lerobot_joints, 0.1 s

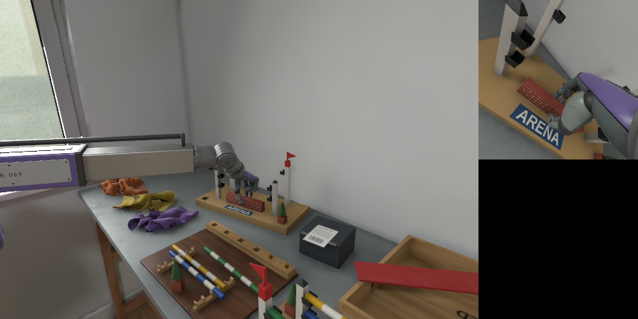R joints 36 86 273 25 -57 -46, 767 -437 57, 0 -3 -100, 100 1 0, 32, tips 15 25 121, 24 72 123, 6 71 123, -8 30 72, -18 31 65. Torso joints 609. Base. Camera -5 -992 512, 77 57 -30, 58 -81 -4
{"j1.pos": 36.5, "j2.pos": 86.1, "j3.pos": 273.4, "j4.pos": 24.5, "j5.pos": -56.6, "j6.pos": -46.0, "grip.pos": 34, "thumb_x.pos": 15.1, "thumb_y.pos": 24.6, "thumb_z.pos": 121.5, "index_x.pos": 23.7, "index_y.pos": 72.1, "index_z.pos": 122.7, "middle_x.pos": 6.0, "middle_y.pos": 70.6, "middle_z.pos": 122.8, "ring_x.pos": -8.3, "ring_y.pos": 30.0, "ring_z.pos": 71.5, "little_x.pos": -17.9, "little_y.pos": 30.8, "little_z.pos": 64.8, "t1.pos": 608.8, "forward.pos": 0.0, "left.pos": 0.0, "turn_left.pos": 0.0}

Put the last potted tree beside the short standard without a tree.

{"j1.pos": 36.5, "j2.pos": 87.8, "j3.pos": 273.1, "j4.pos": 24.1, "j5.pos": -58.2, "j6.pos": -45.2, "grip.pos": 37, "thumb_x.pos": 15.1, "thumb_y.pos": 22.7, "thumb_z.pos": 121.7, "index_x.pos": 23.7, "index_y.pos": 73.4, "index_z.pos": 122.7, "middle_x.pos": 6.1, "middle_y.pos": 71.9, "middle_z.pos": 122.3, "ring_x.pos": -8.3, "ring_y.pos": 31.0, "ring_z.pos": 74.6, "little_x.pos": -17.9, "little_y.pos": 32.8, "little_z.pos": 70.3, "t1.pos": 608.8, "forward.pos": 0.0, "left.pos": 0.2, "turn_left.pos": 0.0}
